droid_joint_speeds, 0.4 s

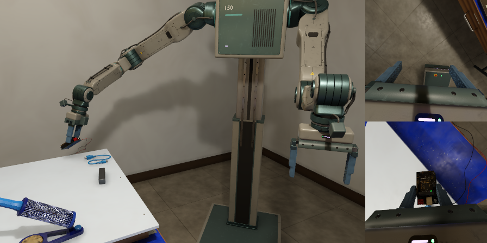R joints -14 61 80 54 -52 79, 440 -710 76, 30 -18 -94, -95 -12 -29, 45. L joints 44 0 63 0 -107 0, 724 239 192, 0 0 -100, 0 -100 0, 110. Torso joints 929. Camera 1426 121 524, -91 -30 -29, -31 95 -1

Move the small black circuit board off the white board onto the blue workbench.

[-0.17, 0.19, -0.24, 0.99, -0.01, 0.38, 0.68, 0.00, 0.00, 0.00, 0.00, 0.00, 0.00, 0.00, 0.000]
